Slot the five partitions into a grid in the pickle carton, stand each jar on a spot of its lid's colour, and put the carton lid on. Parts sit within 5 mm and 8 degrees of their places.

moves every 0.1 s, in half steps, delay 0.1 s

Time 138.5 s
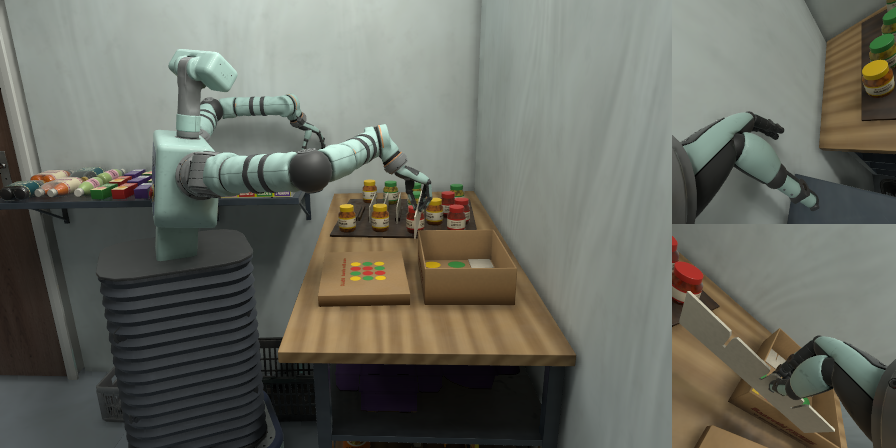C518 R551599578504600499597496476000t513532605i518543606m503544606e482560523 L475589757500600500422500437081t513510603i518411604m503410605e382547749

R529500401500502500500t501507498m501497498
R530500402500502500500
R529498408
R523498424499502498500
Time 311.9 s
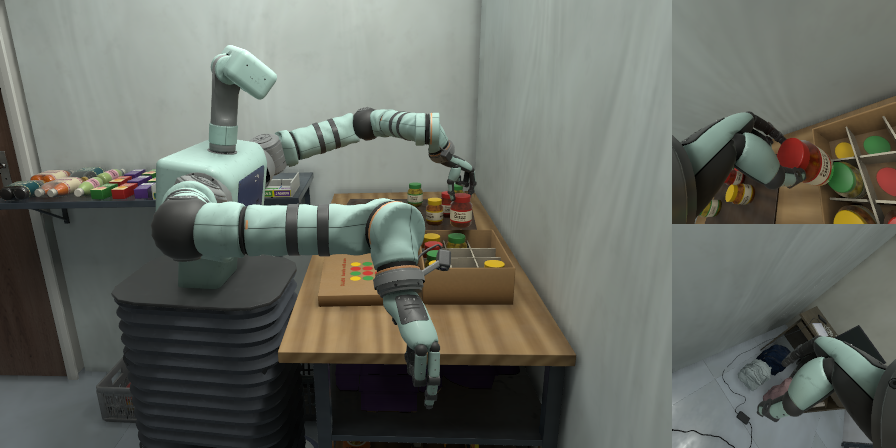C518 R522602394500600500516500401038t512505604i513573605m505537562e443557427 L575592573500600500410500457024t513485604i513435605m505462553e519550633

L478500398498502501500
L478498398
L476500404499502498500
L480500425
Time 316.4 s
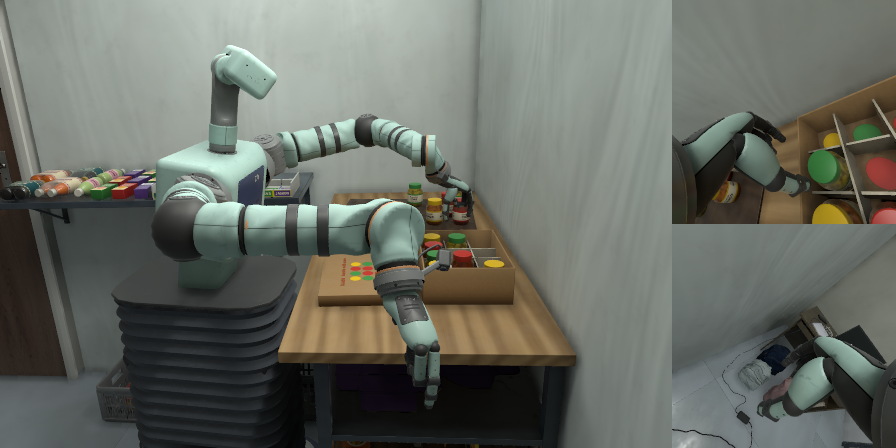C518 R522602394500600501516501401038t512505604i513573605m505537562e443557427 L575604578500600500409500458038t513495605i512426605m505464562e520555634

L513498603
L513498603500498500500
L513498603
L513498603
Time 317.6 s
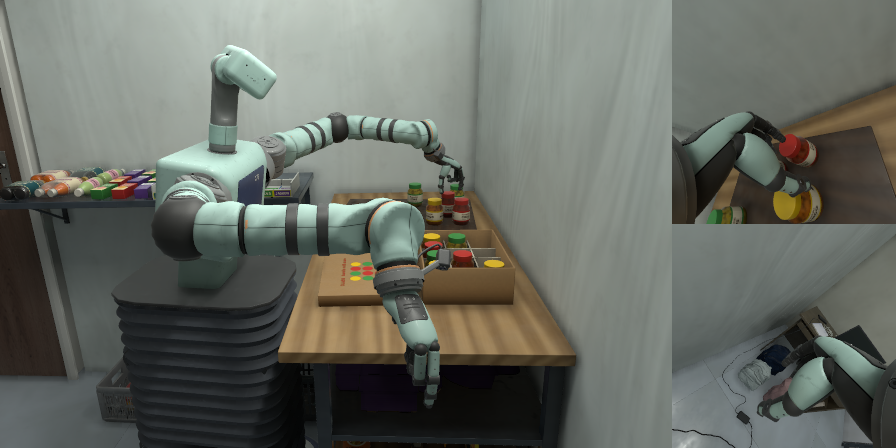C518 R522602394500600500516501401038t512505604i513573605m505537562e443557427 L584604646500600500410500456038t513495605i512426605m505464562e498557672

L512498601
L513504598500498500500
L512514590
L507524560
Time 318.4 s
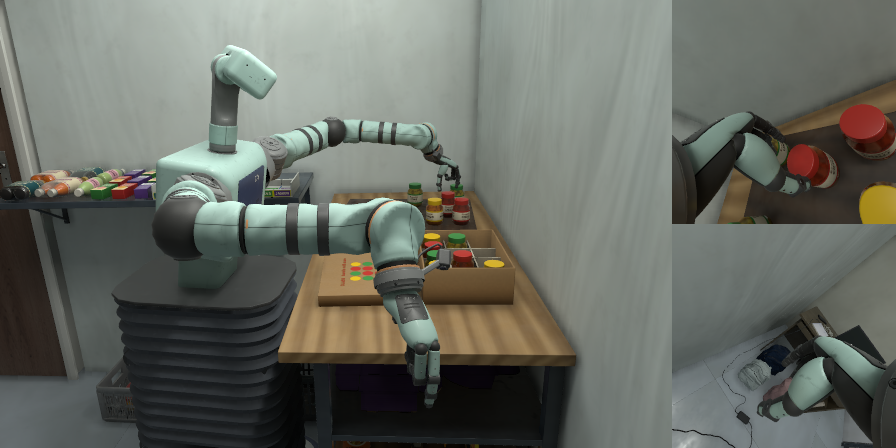C518 R522602395500600500516500401038t512505604i513573605m505537562e443557427 L589611675500600500411500455038t513495605i512426605m505464562e493561676

hold
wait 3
L498498497
hold
hold
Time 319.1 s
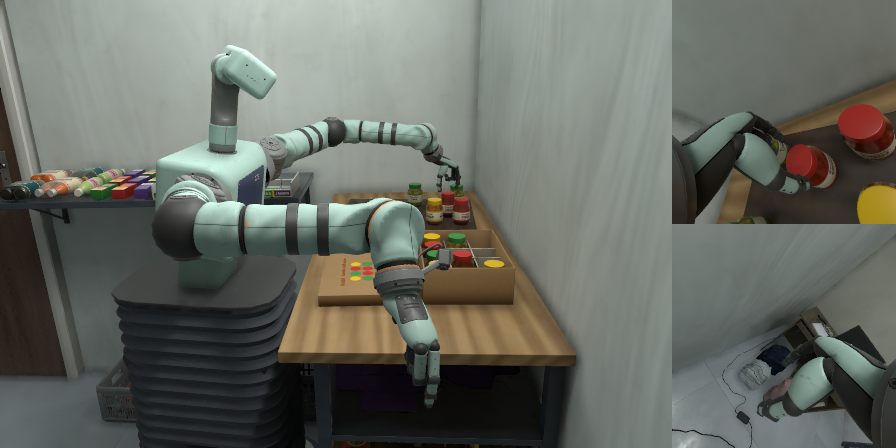C518 R522602395500600500516500401038t512505604i513573605m505537562e443557427 L589611674500600500411500455038t513495605i512426605m505464562e494561676

hold
L496508500t499496500i500505500
L494518502
L496518500t500496500
L497514499t500497500i500505500
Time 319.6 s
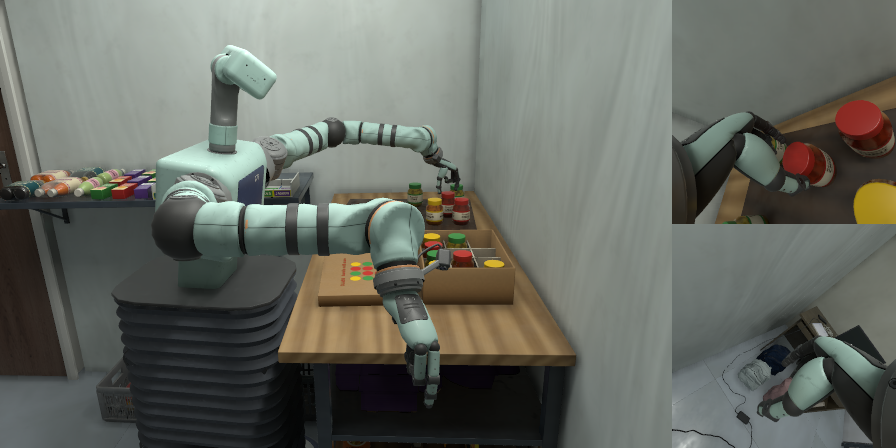C518 R522602395500600500516500401038t512505604i513573605m505537562e443557427 L588613674500600500411500455034t512493605i512430605m505464562e493562676

Lt500497500i500505500
Lt500496500i500505500
Lt500496500i501500500
Lt500496500
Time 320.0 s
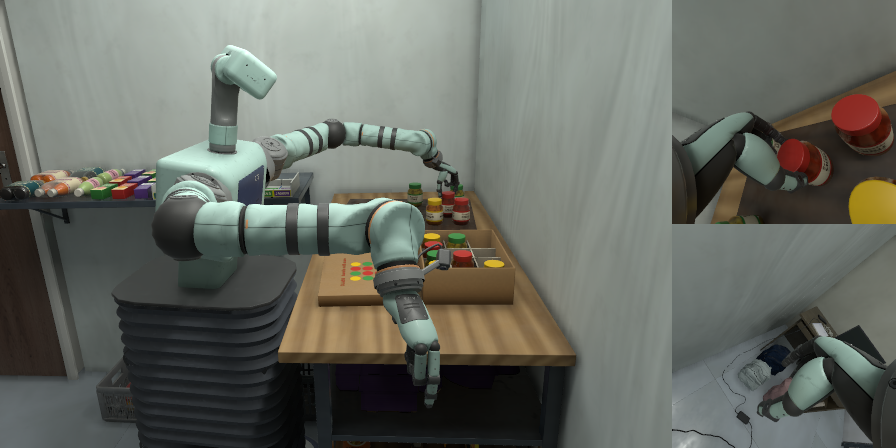C518 R522602395500600500516500401038t512505604i513573605m505537562e443557427 L588616674500600500411500455028t512489605i512434605m505464562e493563676

Lt500496500i500499500
Lt500500499i500501500
Lt500493499i500508499m500500499
Lt501486498i501516498m500500497
Lt502481496i502519496
L497492499t502481496m500500497
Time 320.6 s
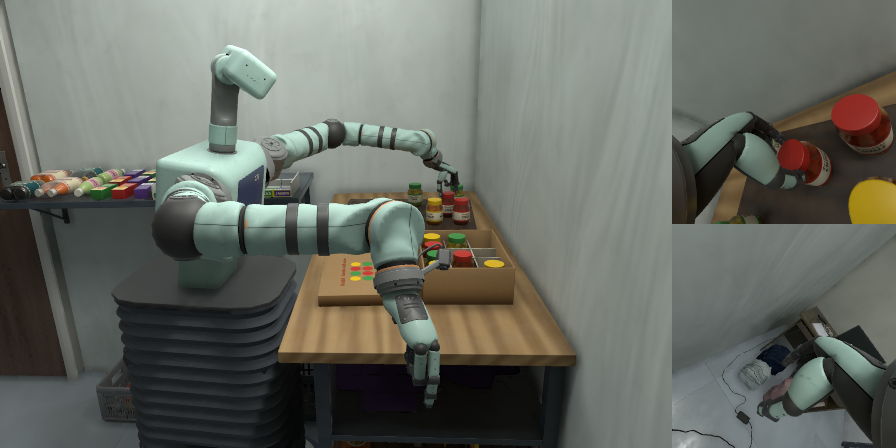C518 R522602395500600500516500401038t512505604i513573605m505537562e443557427 L588616674500600500411500455025t512486604i513435605m505463561e493563676

L497470499t502479496i502519496m500500497
L498440501
L497416499m500500497
L494402494
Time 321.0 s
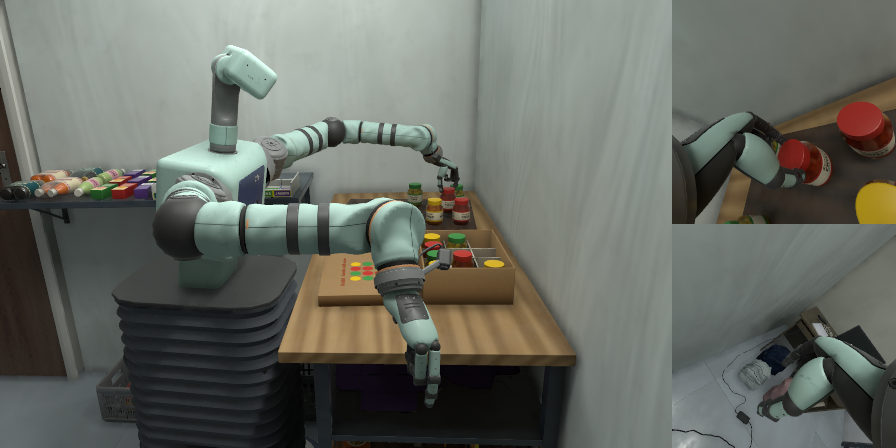C518 R522602395500600500516500401038t512505604i513573605m505537562e443557427 L588610674500600500411500455024t513485604i513435605m505463558e493561676

L492404477
L490420452m500500498e508472486
L487454423e510478486
L484482404
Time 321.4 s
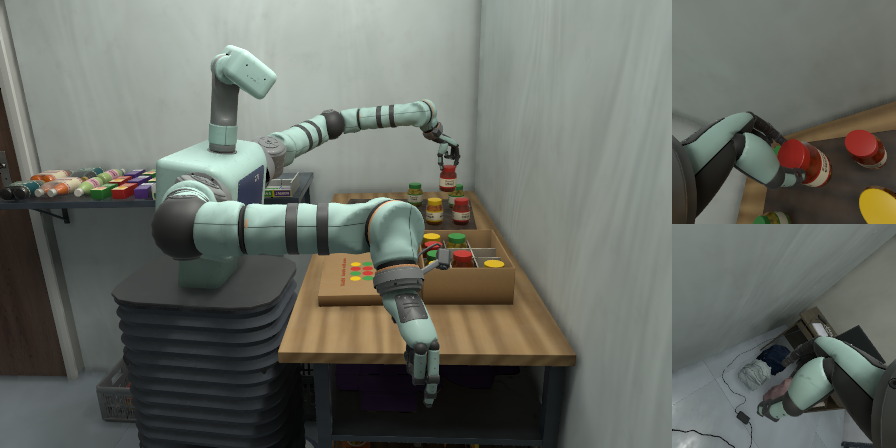C518 R522602395500600500516500401038t512505604i513573605m505537562e443557427 L587591669500600500411500455024t513485605i512435605m505463555e493554675

L483498395m500499498
L482500393500502500500
L482500393
L480500394
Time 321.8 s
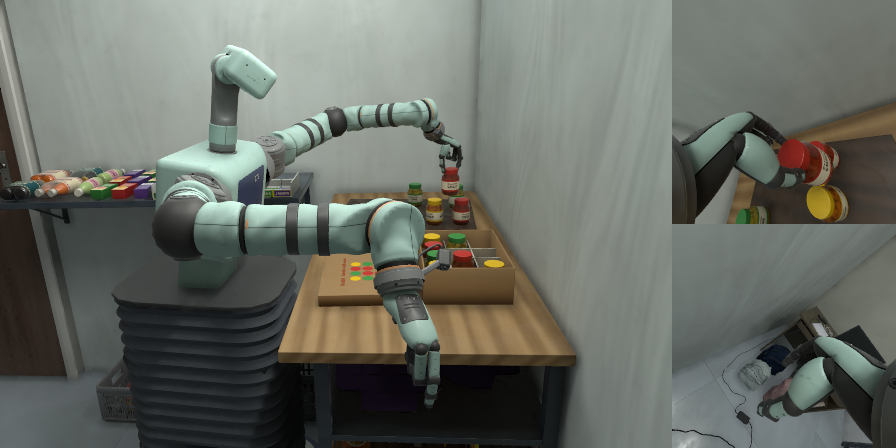C518 R522602395500600500516500401038t512505604i513573605m505537562e443557427 L584590646500600500410500456024t513485605i512435605m505463553e496553672

L480500394
L483498395498502501500
L483498395
L482500393500502500500
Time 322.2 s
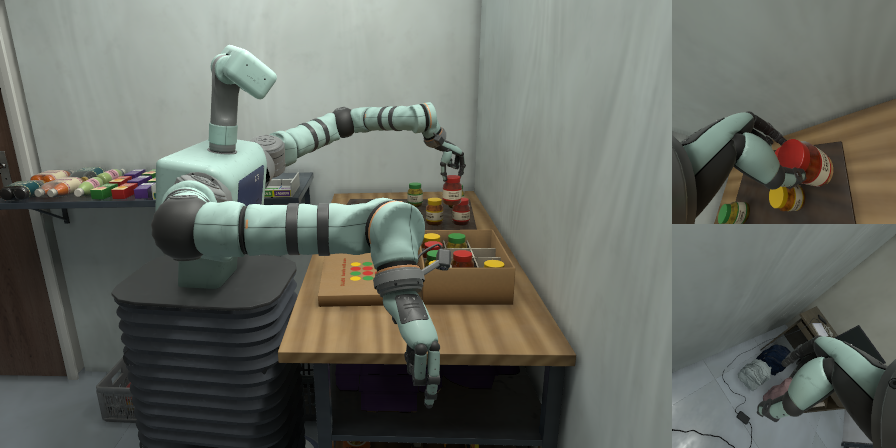C518 R522602394500600500516500401038t512505604i513573605m505537562e443557427 L581590623500600500410500456024t513485605i512435605m505462553e504553664

L481500396
L481498396e536488434
L481498396498502501500
L481498396
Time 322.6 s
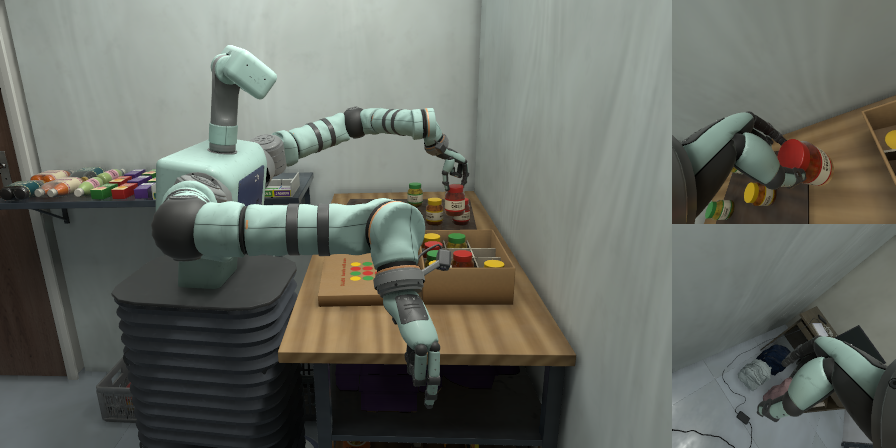C518 R522602394500600500516500401038t512505604i513573605m505537562e443557427 L577591599500600500410500457024t513485605i512435605m505462553e513551651

L481498396t500480495
L481498396
L481500396499502498500
L483500402
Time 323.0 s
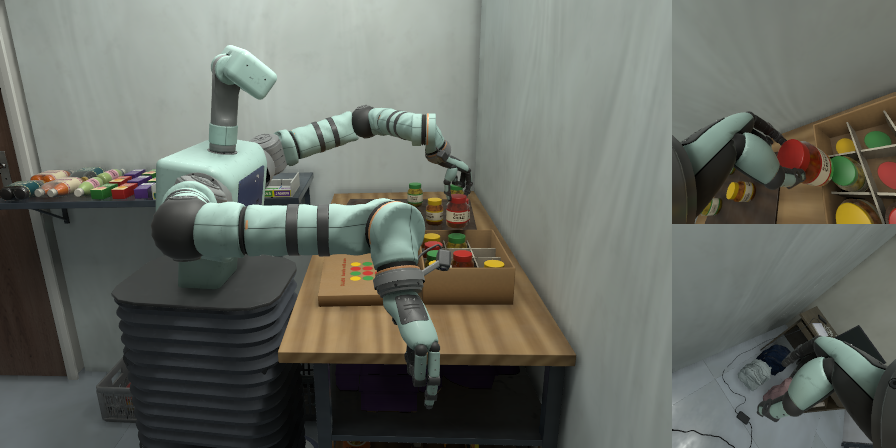C518 R522602394500600500516500401038t512505604i513573605m505537562e443557427 L574592575500600500409500458024t512485604i512435605m505462553e519549633

L486498421
L487496446
L492496477
L496496498
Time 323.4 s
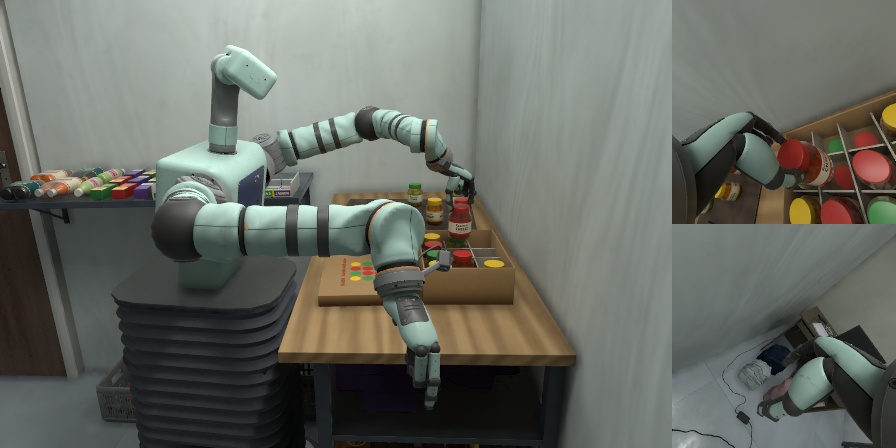C518 R522602394500600501516501401038t512505604i513573605m505537562e443557427 L571593556500600500409500458024t512485604i512435605m505462553e521548617

L498496504
hold
hold
hold
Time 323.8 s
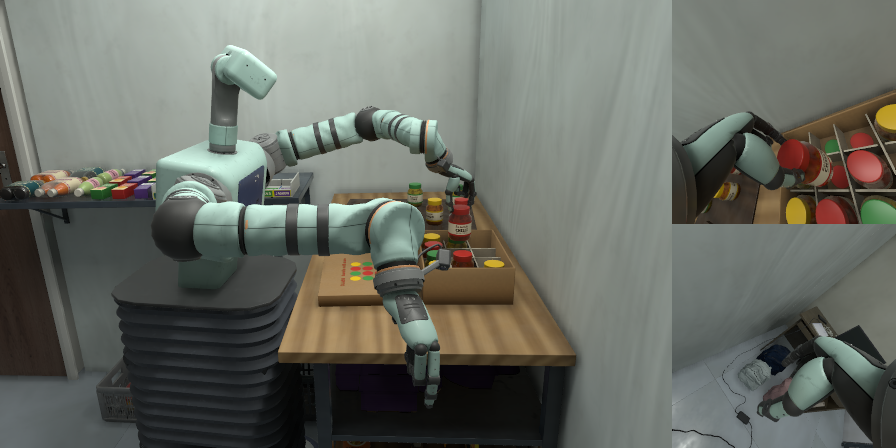C518 R522602394500600500516500401038t512505604i513573605m505537562e443557427 L571593556500600500409500458024t511485604i512435605m505462553e521548616

Lt503481496
hold
hold
L499516506
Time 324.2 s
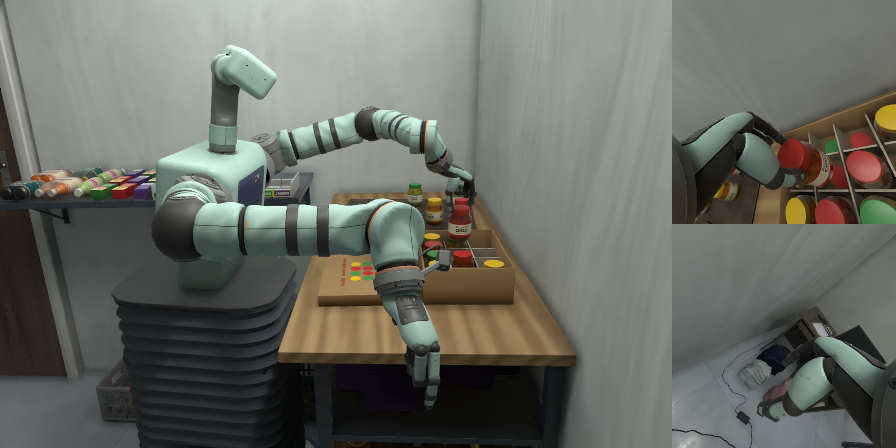C518 R522602394500600501516501401038t512505604i513573605m505537562e443557427 L571593556500600500409500458024t512485604i512435605m505462553e521548616

L499536506
L500548504
L499554503
L497556502
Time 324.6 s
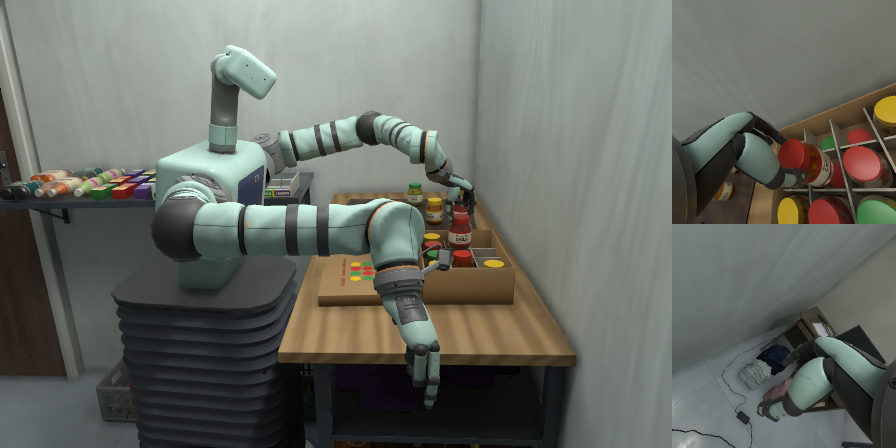C518 R522602394500600501516501401038t512505604i513573605m505537562e443557427 L571600556500600500409500458024t513485604i512435605m505462553e522552617

L497554502
L497546502
L498534504
L498518504
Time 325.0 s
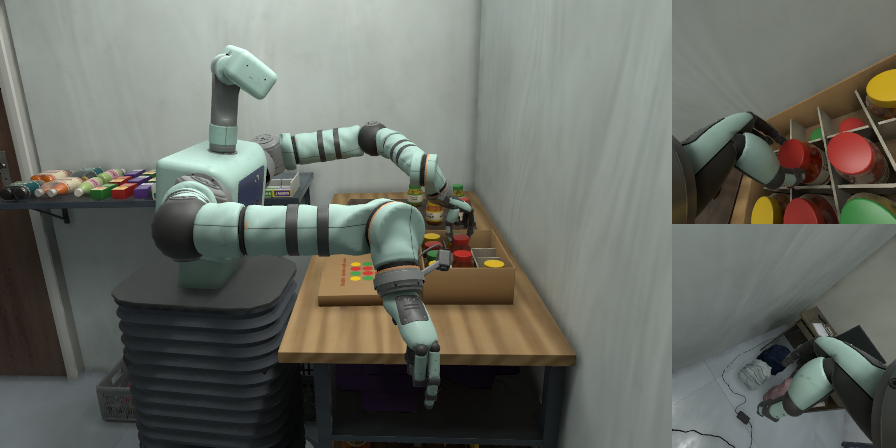C518 R522602394500600501516501401038t512505604i513573605m505537562e443557427 L571613556500600500409500458024t513485604i512435605m505462553e523559617

hold
hold
L497494502
L497496502t500485497i502515497
L498498501t500495499i501505499
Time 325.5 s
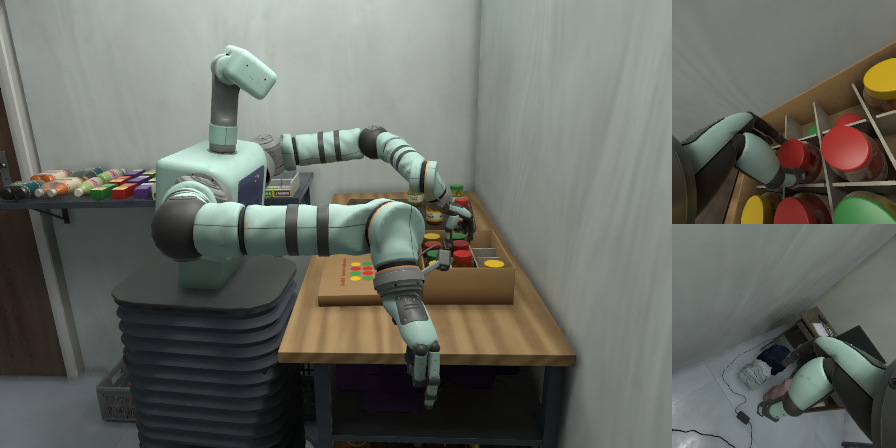C518 R522602394500600501516501401038t512505604i513573605m505537562e443557427 L571616556500600500409500458024t513485604i512435605m505462553e523561617

L497500499t500501500i500499500
L496500500500502500500t500501500
L497498502t500502500i499498500
Lt501502500i500498500
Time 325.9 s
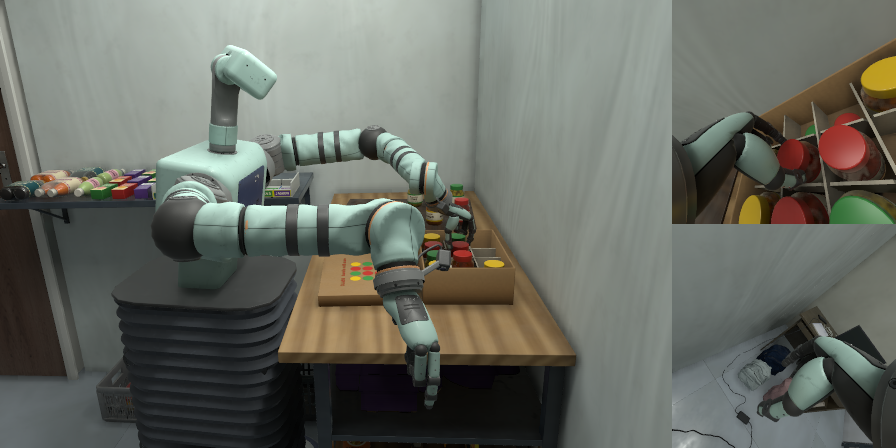C518 R522602394500600501516501401038t512505604i513573605m505537562e443557427 L571617556500600500409500459027t512487604i513433605m505462553e523561616

L499492503t500506500i500495500m500500501
L498472504t500508500i500493500m500501505
L499450510i500495500m500502506
L506442536i500498500m500501506
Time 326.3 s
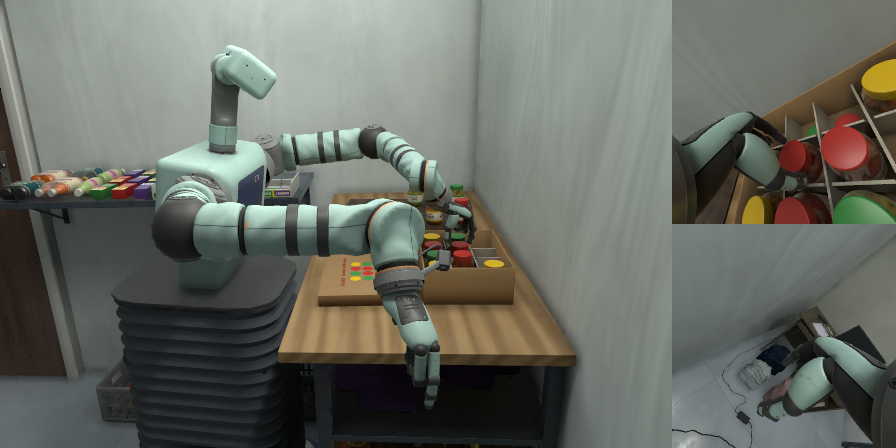C518 R522602394500600501516501401038t512505604i513573605m505537562e443557427 L571614556500600500409500459034t513491605i512428605m505463554e523560617

L513446565500502500500t500501500m500500505
L517466586500506500500
L522488598500506500500
L524498601500506500500m500500501
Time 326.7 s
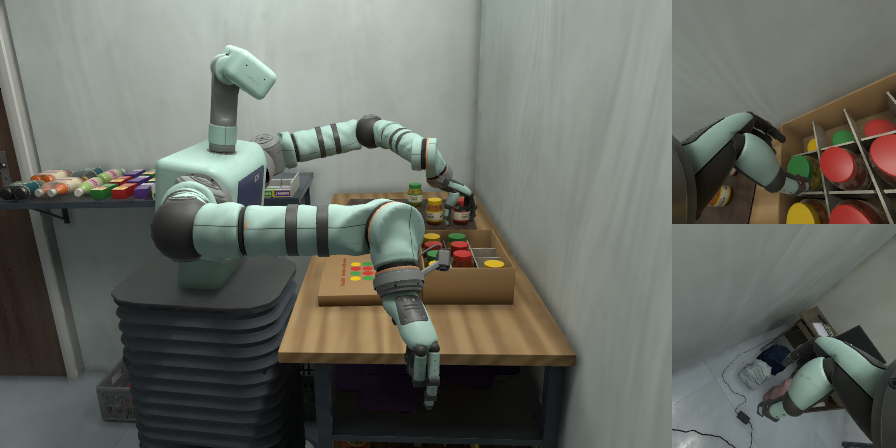C518 R522602394500600501516501401038t512505604i513573605m505537562e443557427 L574604568500600500408500461038t512495604i512426605m505464561e521555628

L523498599500508500500m500500501
L521498600500506500500
L521496600500506500500
L521498600500506500500
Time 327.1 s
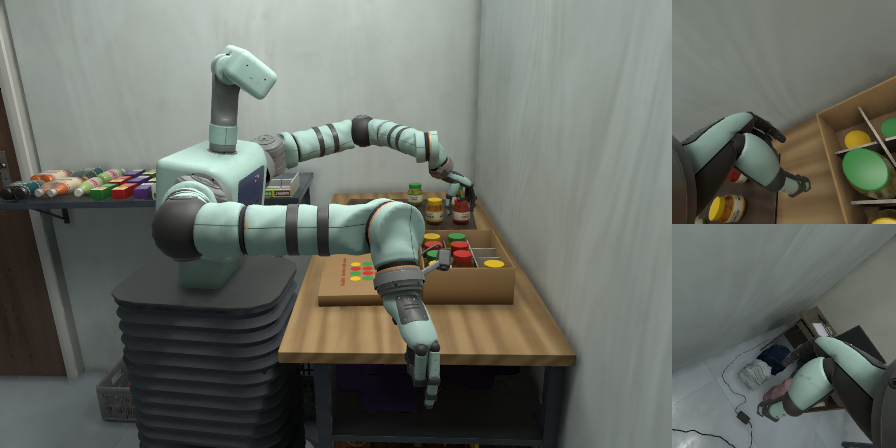C518 R522602394500600501516501401038t512505604i513573605m505537562e443557427 L579604590500600500406500466038t512495604i512426605m505464562e516557646

L521498600500506500500
L523498599500506500500
L523498599502506499500
L523496599500508500500
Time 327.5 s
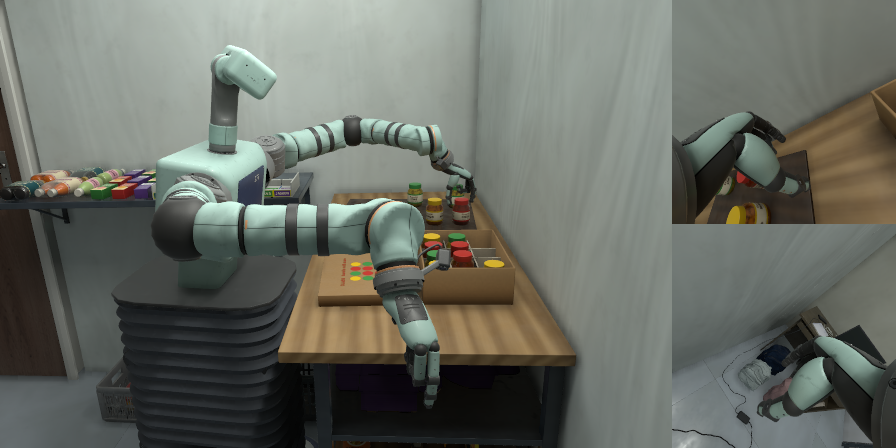C518 R522602394500600501516501401038t512505604i513573605m505537562e443557427 L584604612500600500404500471038t512495604i512426605m505464562e509559660

L521496600500508500500
L520498599500506500500
L522500598500506500500
L522504598502506499500
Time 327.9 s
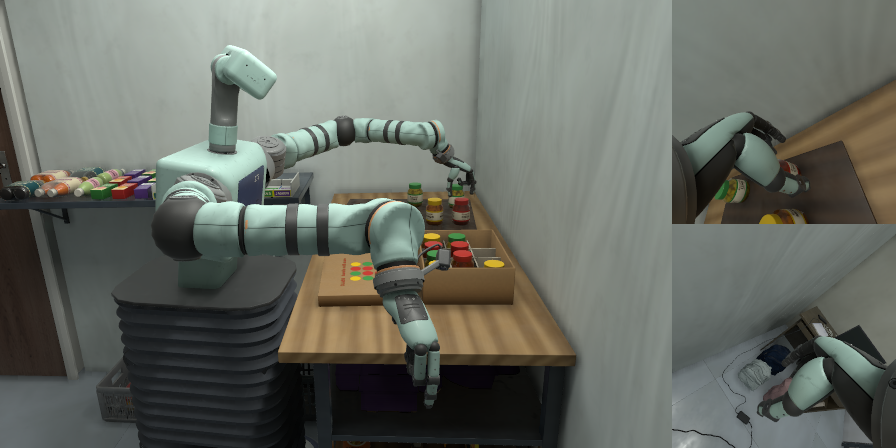C518 R522602394500600501516501401038t512505604i513573605m505537562e443557427 L590604634500600499403499476038t512495604i512426605m505464562e502560668

L521512589502506499500
L512524559
L504530528
L500520512
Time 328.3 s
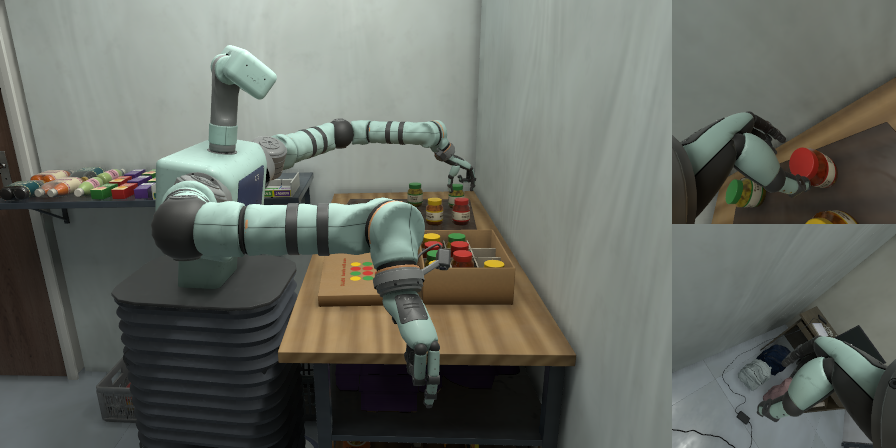C518 R522602395500600500516500401038t512505604i513573605m505537562e443557427 L594608652499600500402499480038t512495604i512426605m505464562e500562670

hold
hold
hold
hold
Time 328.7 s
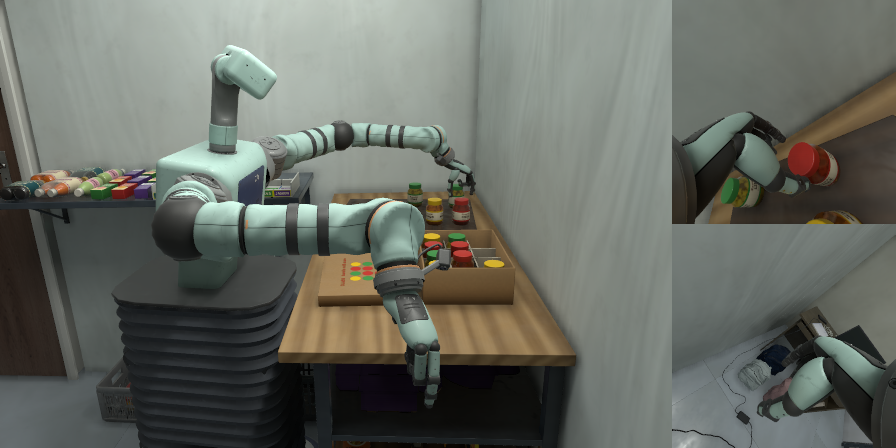C518 R522602394500600500516500401038t512505604i513573605m505537562e443557427 L594611654500600500402500480038t512495604i512426605m505464562e500563671

hold
L499496498
hold
hold
L497498499
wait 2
L496510498t500495500i500504500
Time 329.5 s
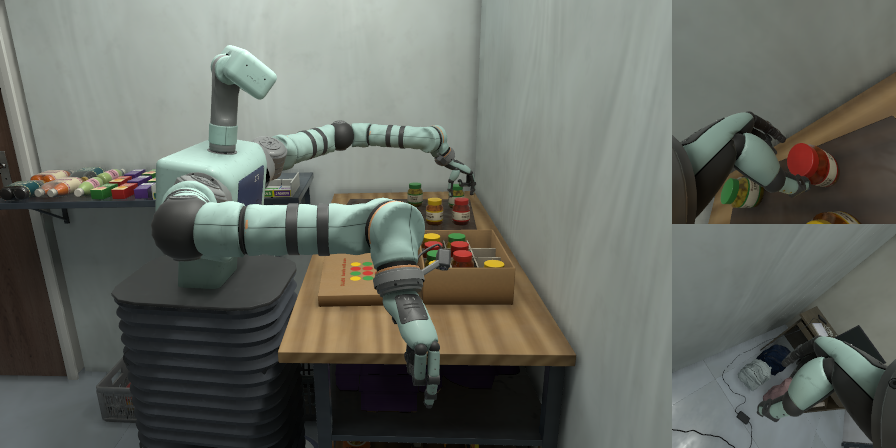C518 R522602395500600500516500401038t512505604i513573605m505537562e443557427 L595611653500600500402500480038t512495604i512426605m505464562e500564670

L495520496
L496520498i500504500
L497514499t500496500i500504500
L498506501t500496500i500505500
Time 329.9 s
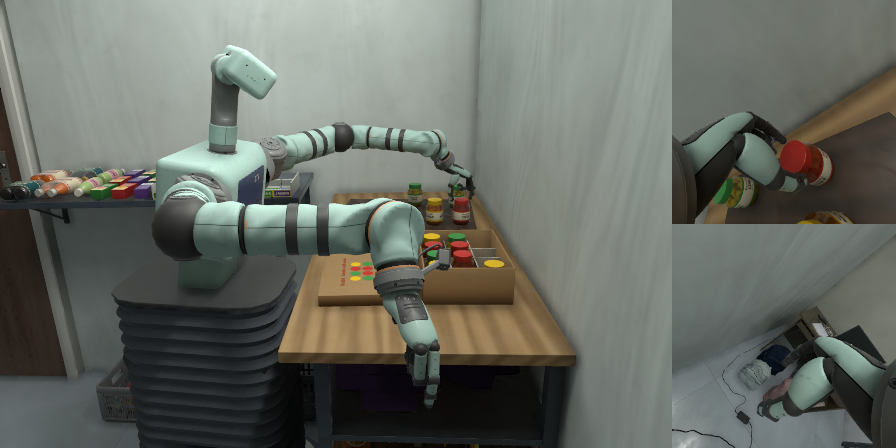C518 R522602394500600500516500401038t512505604i513573605m505537562e443557427 L594615653500600500402500480032t513491604i512430605m505464562e500565671

L497500502499500498500t500496500i500505500
Lt500496500i500505500
Lt500496500i500499500
Lt500498500i501504500
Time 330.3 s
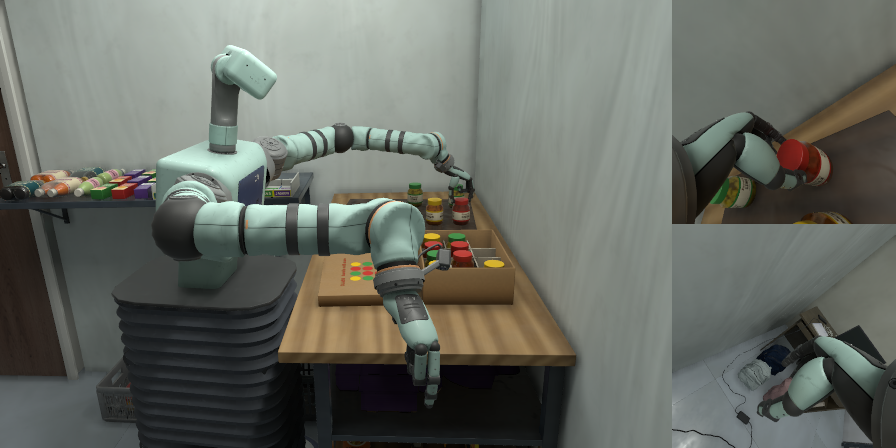C518 R522602394500600500516500401038t512505604i513573605m505537562e443557427 L594616653500600500402500480026t513487605i512434606m505464562e500565671

Lt500491499i501511499m500500498
Lt501484497i502519496m500500497
Lt501482496i502520495
Lt501480495i502521495m500500497
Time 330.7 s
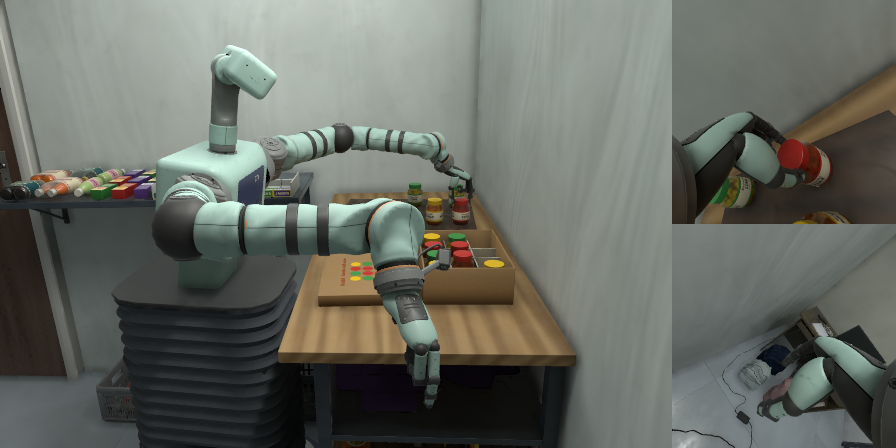C518 R522602394500600500516500401038t512505604i513573605m505537562e443557427 L594616653500600500402500480024t513486605i513435605m505464560e500565671

L497492499m500500497
L497470499
L498442501m500500497
L497418499
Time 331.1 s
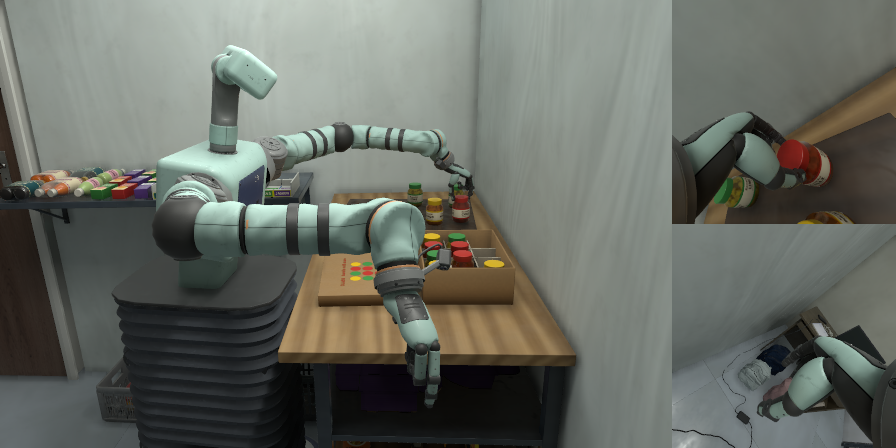C518 R522602395500600500516500401038t512505604i513573605m505537562e443557427 L594612653500600500402500480024t513486604i512436605m505464557e500565671

L495406496
L495406482500502500500t501480496m500500498e508462486
L494416461500508500500e516468480
L492448432500518500500
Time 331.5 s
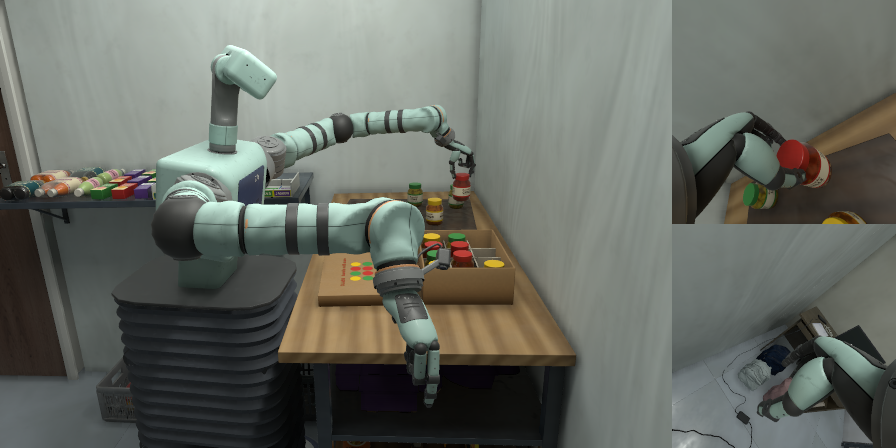C518 R522602395500600500516500401038t512505604i513573605m505537562e443557427 L594593650500600500402500481024t513486604i512436605m505464554e500557670

L490482407500524500500m500499499
L488496396500528500500
L488498396500530500500
L487498397500528500500
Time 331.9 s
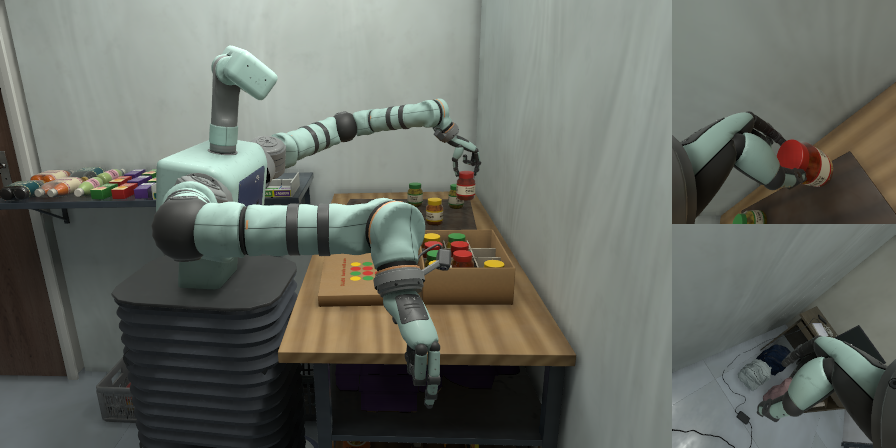C518 R522602394500600500516500401038t512505604i513573605m505537562e443557427 L592590629500600500400500500024t513486604i512436605m505463553e503556666

L487500397500528500500
L489500398498530501500
L489498398497530499500
L488498399499528498500
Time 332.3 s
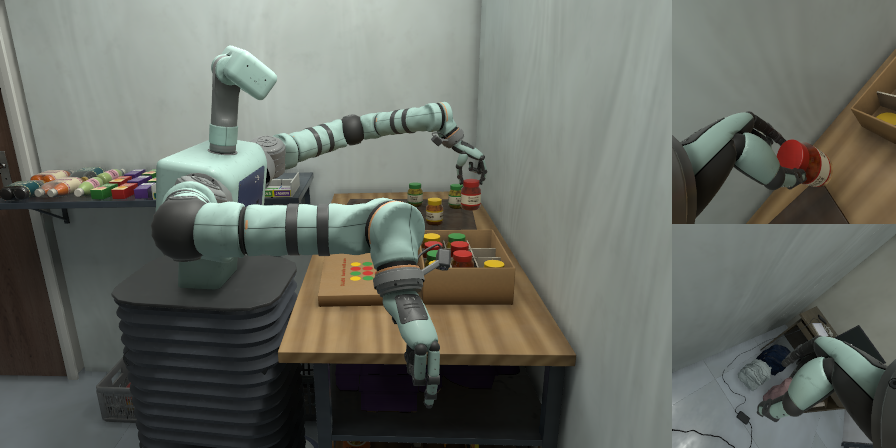C518 R522602394500600500516500401038t512505604i513573605m505537562e443557427 L590590606500600500403500523024t513486604i512436605m505463553e509558659

L488500399500528500500e529506448
L488500399500528500500e531502440
L488498399500528500500
L488498399497530499500
